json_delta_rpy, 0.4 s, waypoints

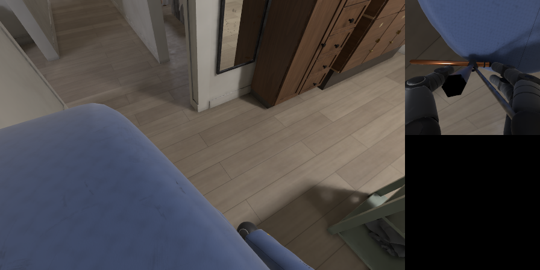R 240 115 226, 0 0 -100, -78 62 0, 80, tips 0 -52 177, 15 51 178, -15 51 178. Base. Head 62 52. Camera 89 64 1368, 29 54 -79, 88 -47 0

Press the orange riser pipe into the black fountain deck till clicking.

{"arm": {"position": {"x": -1.8, "y": -3.9, "z": 0.5}, "rotation": {"roll": -0.1, "pitch": -0.3, "yaw": -4.6}, "grip": 0.52, "thumb": {"thumb_x": 0.0, "thumb_y": 0.7, "thumb_z": -0.3}, "index": {"index_x": 0.0, "index_y": 0.2, "index_z": 0.0}, "middle": {"middle_x": 0.0, "middle_y": -0.1, "middle_z": 0.1}}, "base": {"forward": -0.1, "left": 0.1, "turn_left": 0.0}, "head": {"pan": -0.1, "tilt": 0.0}}
